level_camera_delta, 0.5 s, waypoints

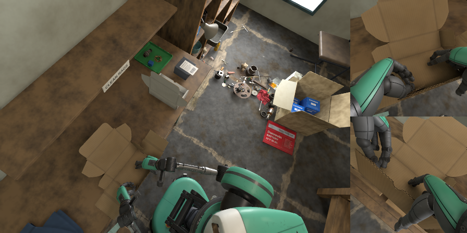R -24 1150 118, -12 98 -15, -94 -6 33, 96, tips 15 -13 123, 24 104 125, 6 107 125, -10 40 66, -21 39 59. L -91 1116 24, 40 86 33, 82 -17 -55, 2, tips 16 -40 124, 23 -56 126, 7 -57 125, -10 -40 66, -21 -39 60. Base. Camera 1965, 12 92 37, 99 -13 0

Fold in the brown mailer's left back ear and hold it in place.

R501512500497500494500t500503501i500501499m498493502r500500500l500500500 L433437472517500515504t500503501i500500500m500500500r500500500l501500500 B500500500
